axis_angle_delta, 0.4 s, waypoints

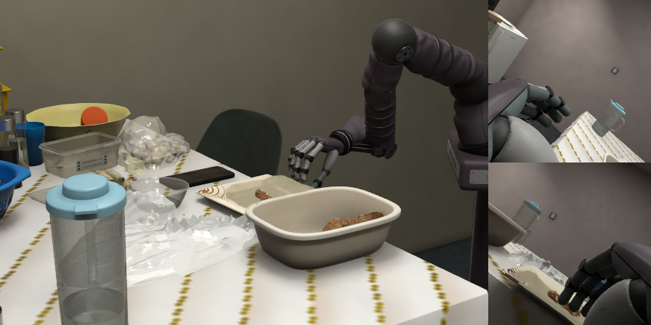R 279 -593 839, 60 -40 -69, 55 -42 72, 33, tips 15 18 140, 21 66 141, 4 67 141, -12 67 136, -27 70 121. L 534 39 1111, -2 -98 -21, -99 5 -13, 114, tips 15 24 137, 21 -109 141, 4 -109 141, -13 -110 136, -28 -111 118. Camera 2137 -490 1443, -95 -13 -29, -13 99 -1

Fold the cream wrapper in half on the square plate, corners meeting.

right position: 1.6 -1.6 -0.3; rotation: -0.81 -0.57 0.12 4.5; thumb: 0.0 0.0 0.0; little: 0.0 0.0 0.0
left position: 0.1 0.0 0.0; rotation: -0.17 -0.72 0.67 0.1
